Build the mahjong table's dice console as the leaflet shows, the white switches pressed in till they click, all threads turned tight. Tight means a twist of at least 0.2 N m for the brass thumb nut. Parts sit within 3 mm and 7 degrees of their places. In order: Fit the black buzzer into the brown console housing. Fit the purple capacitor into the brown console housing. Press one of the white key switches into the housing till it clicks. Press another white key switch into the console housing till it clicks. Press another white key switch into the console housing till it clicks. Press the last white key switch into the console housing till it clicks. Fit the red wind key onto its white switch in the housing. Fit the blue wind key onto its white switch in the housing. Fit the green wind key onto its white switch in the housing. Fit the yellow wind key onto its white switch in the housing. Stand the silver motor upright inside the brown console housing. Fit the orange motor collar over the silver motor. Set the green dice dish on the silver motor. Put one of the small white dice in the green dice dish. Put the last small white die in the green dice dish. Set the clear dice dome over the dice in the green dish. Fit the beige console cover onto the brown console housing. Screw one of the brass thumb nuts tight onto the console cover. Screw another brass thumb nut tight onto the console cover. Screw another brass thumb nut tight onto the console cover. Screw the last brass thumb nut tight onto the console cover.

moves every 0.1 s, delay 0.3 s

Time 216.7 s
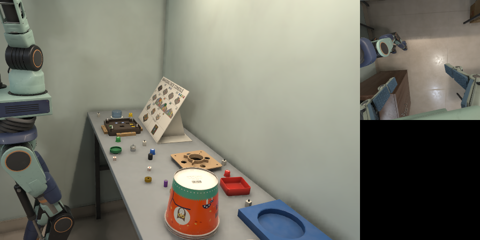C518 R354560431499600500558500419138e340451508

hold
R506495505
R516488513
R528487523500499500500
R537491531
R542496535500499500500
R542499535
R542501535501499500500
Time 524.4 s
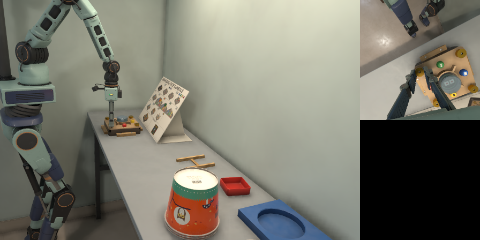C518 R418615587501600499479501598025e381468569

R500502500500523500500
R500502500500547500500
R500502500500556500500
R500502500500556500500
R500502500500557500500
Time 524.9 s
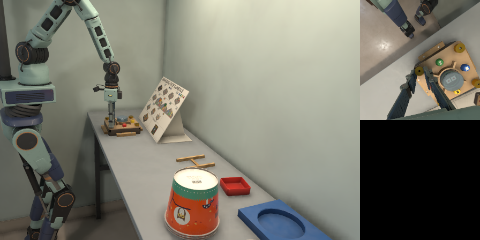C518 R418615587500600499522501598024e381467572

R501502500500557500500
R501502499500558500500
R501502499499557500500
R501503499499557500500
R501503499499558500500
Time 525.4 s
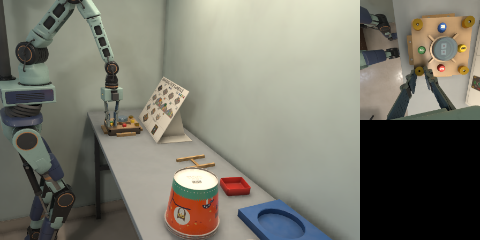C518 R418615587500600500592500539024e381466582

R501503498499558499500
R502503498499557499500
R502502497500557500500e503503522
R502503497500558500500
R501503497499557499500
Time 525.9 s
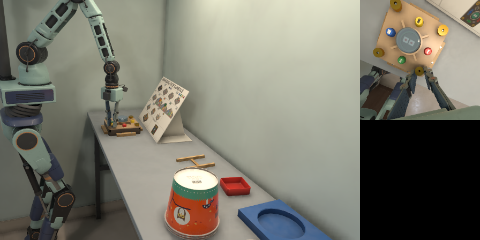C518 R418615588500600500580499441024e382466592

R501503497498557499500
R501503496499557500500
R501503496499557500500
R501503496499558500500
R500503496498558499500
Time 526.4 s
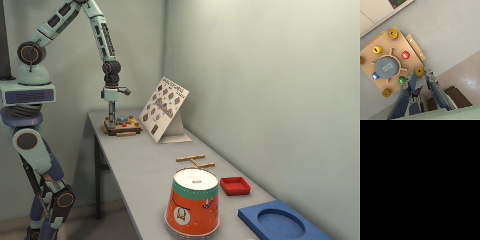C518 R418615588500600500489500401024e382467602

R500503496499558499500
R500503495499558499500
R500503495499557500500
R500503495498557500500
R499503496498557500500
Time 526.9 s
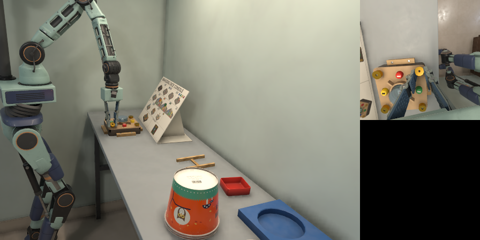C518 R418615588501600500408501461024e381470613

R499503496498558499500
R499503496499557499500
R499502496499558499500
R500503496499557500500
R500503496498555500500e501518525
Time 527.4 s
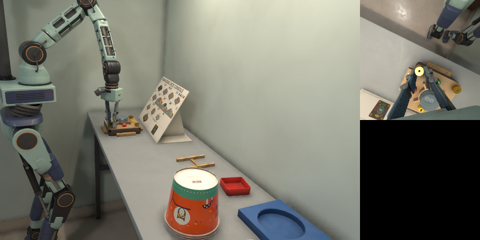C518 R418615588501600500420500560024e381475625

R500503496498548500500e500516522
R500503496499539500500e500512516
R500502496499528500500
R500503496499519500512
R500503496498510500500
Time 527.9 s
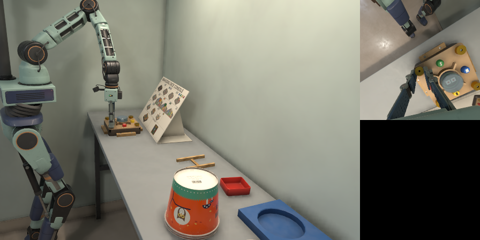C518 R418615588500600500499500600024e380482635

R500503496499504500500
hold
R500499501500496500500
R501500501499475500500
R501500500500453500500
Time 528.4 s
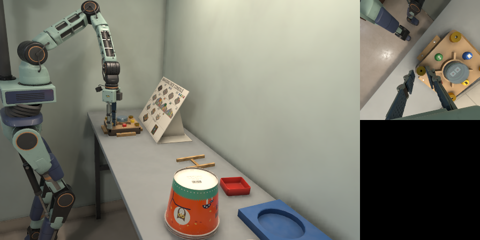C518 R418616587500600500517500599036e381483636

R501500499500443501500
R500500500500440501500
R500500501500440501500
R500500500500440501500
R500500500500440501500e501490480
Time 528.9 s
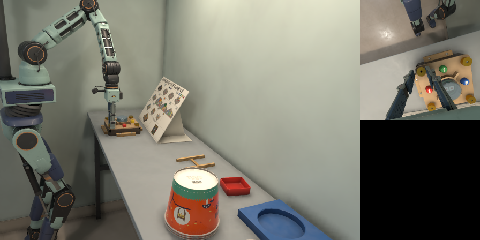C518 R418616587500600499441501580036e381478629

R500500501500440501500
R500500501500441501500
R500500500500441501500
R500500500501440501500
R500500500501441501500
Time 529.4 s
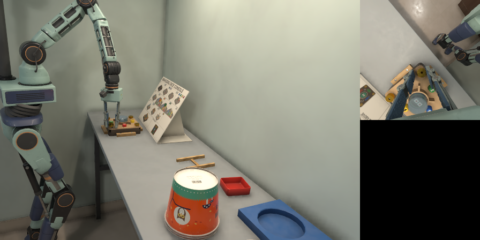C518 R418616587500600499402500482036e382472617

R500500500500441501500
R500500500500440501500
R500500501500441501500
R500500500500440501500
R500500500500441500500
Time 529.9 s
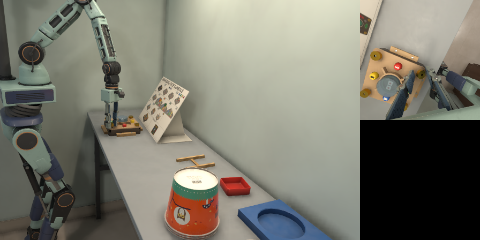C518 R418616587500600499474499404036e382468604

R500500501501441500500
R500500501501441501500e500499482
R500500500500441501500
R500500501500440501500
R500500500500441500500
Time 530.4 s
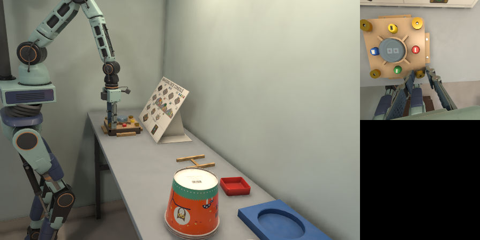C518 R418616587500600499582500443036e382466593

R500500500500441500500
R499500501500441500500
R500500500500440501500
R500500500500441501500
R500500500501441500500
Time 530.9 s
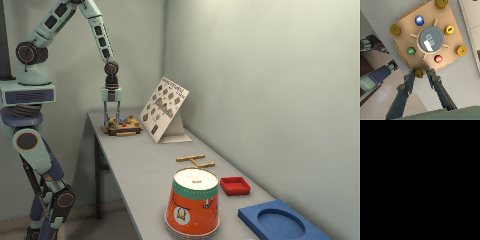C518 R418616587500600499592500539036e382466583

R500500501501442500500e499503480
R500500500500451500500
R500501500500462500500
R500501500501474500500
R500500500501483500485
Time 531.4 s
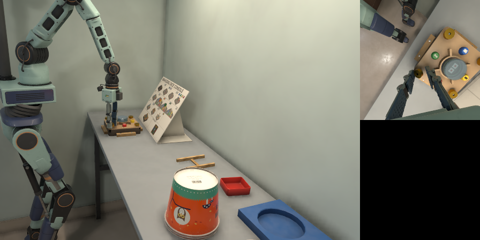C518 R418616587500600499504501600036e382468573

R500500500500491500500
hold
hold
hold
R499500502500501500492
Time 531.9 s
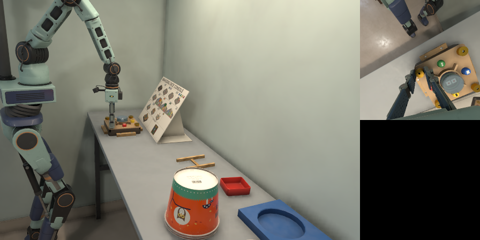C518 R418616586500600499481501598027e382469569

hold
hold
R500500501501525500500
R500501501501550500500
R500500501500560500500
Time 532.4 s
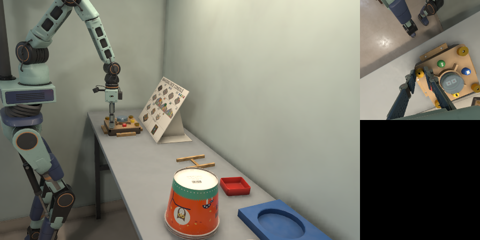C518 R418616586500600499486501599027e382468570

R500500501499561500500
R501500501500561500500
R501500500500561500500
R502500500500560499500
R501500499499560499500
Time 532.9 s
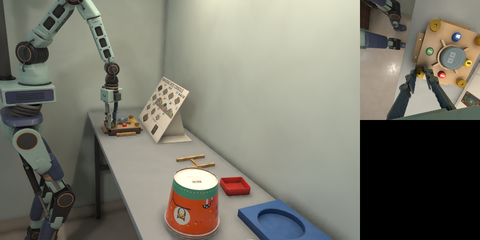C518 R418616587500600499582501557027e382467579

R501500499499560500500
R500500499500560500500
R500500499500560500500e501501523
R500500498499560500500
R500500498499559500500
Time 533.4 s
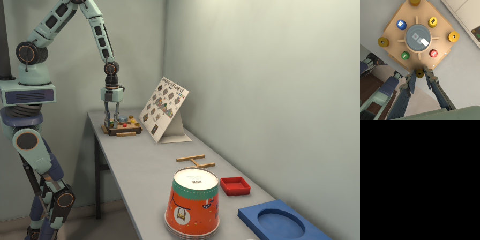C518 R418616587500600500592500461027e382466589

R500500497499560499504
R500500497499559499500
R500501497499559500500
R500501498500559500504
R500500498499560499500
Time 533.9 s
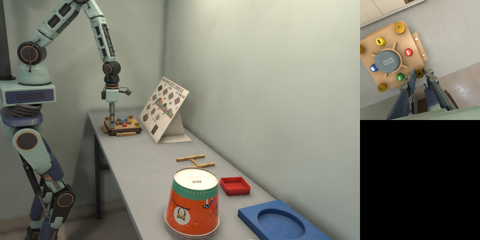C518 R418616587500600500495500400024e382467601

R500500498499560499506
R500500497499560500500
R500500497499559500500
R499501496498559499500
R499501496499560499500
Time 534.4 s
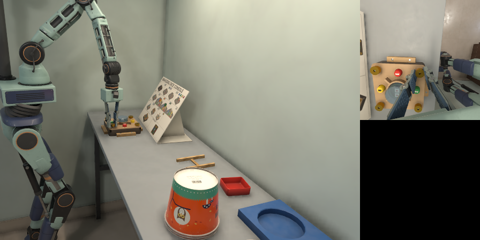C518 R418616588500600500412500452024e382470613

R499501496499560500500
R499501496499559500500e499515528
R498500496498559500500
R498500496498560500500
R498501496499558500500
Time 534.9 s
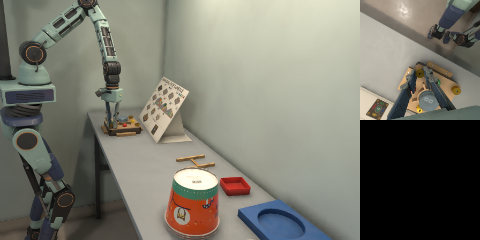C518 R419616588500600500418500558024e382476626

R498501496499549500500
R498501497499538500500
R498501497499527500500
R498501497499518500512
R498501497499509501500
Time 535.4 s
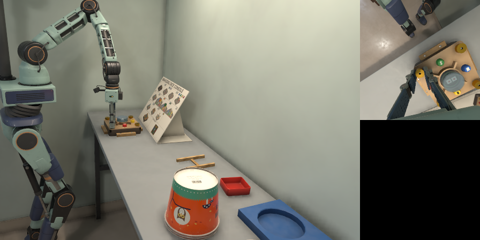C518 R419616588501600500500500600024e381482635

hold
hold
R499500500500496500500
R499500500500475501500
R499500500500453501500e501491489
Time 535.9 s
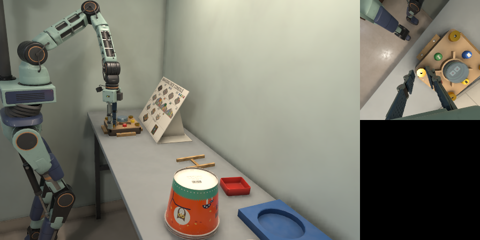C518 R418616587500600499516501599036e381484636

R500500500500442501500
R499500501500441501500
R500500500500440501500
R500500500500440501500
R500500500500440501500
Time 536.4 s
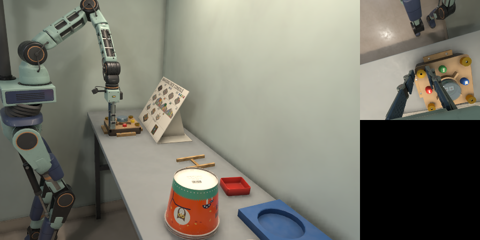C518 R418616587500600499432501574036e381479630

R500500500500440501500
R500500500500440501500
R500500501501440501500e500491478
R500500501501441501500
R500500500500440501500
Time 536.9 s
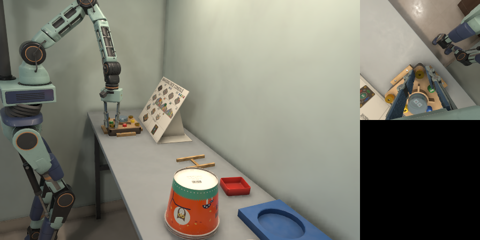C518 R418616587500600499404500470036e382472617

R500499500500441500500
R500500500500440501500
R500500500500441501500
R500500501501441501500
R500500500501441501500
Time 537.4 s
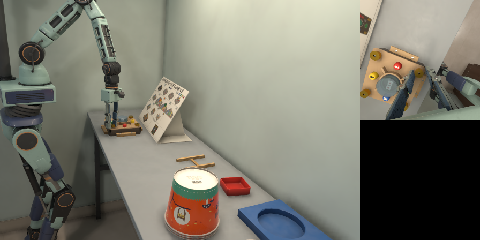C518 R418616587500600499474499403036e382468605

R500500500500440500500
R500500501500440500500
R500500501500440501500
R500500500500441501500e501500484
R500500500500441501500
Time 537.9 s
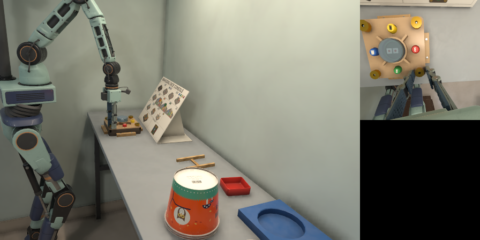C518 R418616587501600499575499434036e382466593

R500500501500441500500
R500500500501441500500
R499500500501440501500
R500500500500441500500
R500500501500441500500
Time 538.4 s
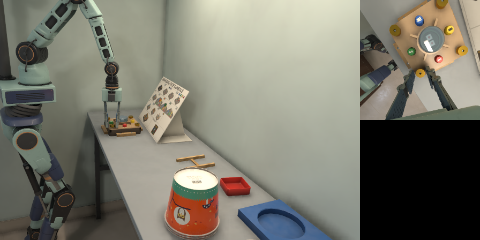C518 R418616587500600499587500550036e382466583

R499500501500443500500e499503482
R500500500500452500500
R500500500500463500500
R500500500500473500500
R500500500501482500479
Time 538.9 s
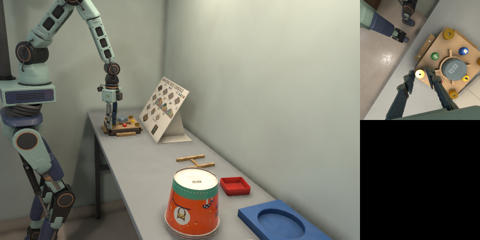C518 R418616587500600499505501600036e382468573

R500500500501491500500
R500500500500498500500
hold
R500500501
hold
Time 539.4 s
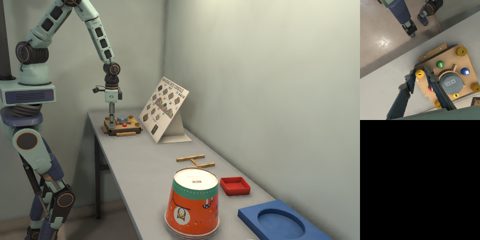C518 R418616587500600499482501598026e382469569

hold
hold
R500500500500524500500
R500500500500548500500
R500500500500557500500
R500500500500557500500
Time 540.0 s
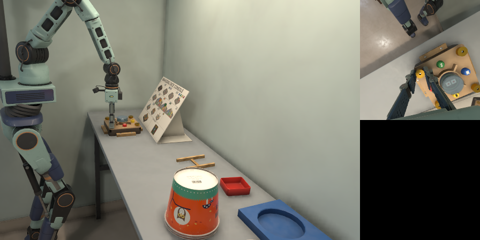C518 R418616587500600499496501600025e382468571

R500500499500557500500
R500500499500558500500e501498523
R500500498500557500500
R500500498499558500500
R499500498499557500500
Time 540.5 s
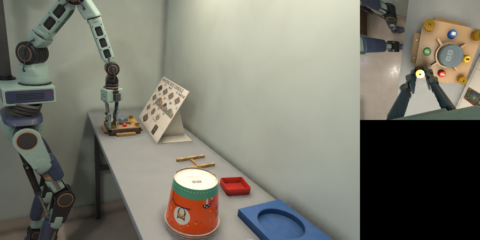C518 R418616587500600500579500561025e382467582

R499501498499557500500
R499501498499558500500
R498501497499558500500
R498501497499557500500
R498500497499557500500
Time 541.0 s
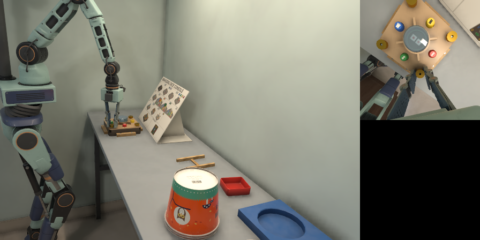C518 R419616587500600500591500459025e383466592

R498500498499558500500
R498501498499558500500
R498501498499558500500
R498501498499557500500
R498501498499557500500e500507528
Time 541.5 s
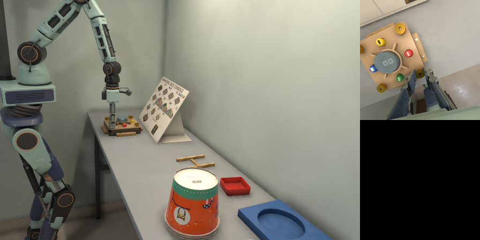C518 R419616587500600500496500400025e383468602

R498501499499556500500
R498500499499557500500
R498500499499558500500
R499500499499557500500
R499500499499555499500
